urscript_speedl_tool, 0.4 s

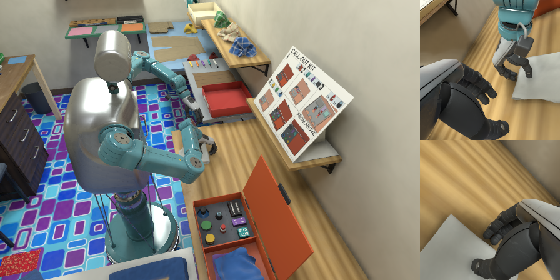R -22 996 1020, -7 100 -1, 99 7 15, 36, tips 15 22 124, 21 72 125, 4 73 125. L -91 884 1153, 4 99 -13, -81 11 57, 39, tips 15 -20 124, 21 -74 125, 4 -74 126. Base. Camera 1012, 0 66 75, 100 0 0

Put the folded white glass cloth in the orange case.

speedl(in_tool([-0.002, 0.001, 0.010, 0.00, 0.00, 0.00]), a=5) # right
rq_move(214) # right
set_thumb([0.001, 0.035, -0.007]) # right
set_index([0.000, -0.022, -0.004]) # right
set_middle([0.000, -0.012, -0.003]) # right
speedl(in_tool([0.000, 0.000, 0.000, 0.00, 0.00, 0.00]), a=5) # left
rq_move(151) # left
set_thumb([0.000, 0.000, 0.000]) # left
set_index([0.000, 0.000, 0.000]) # left
set_middle([0.000, 0.000, 0.000]) # left
set_base([0.000, 0.000, 0.000])
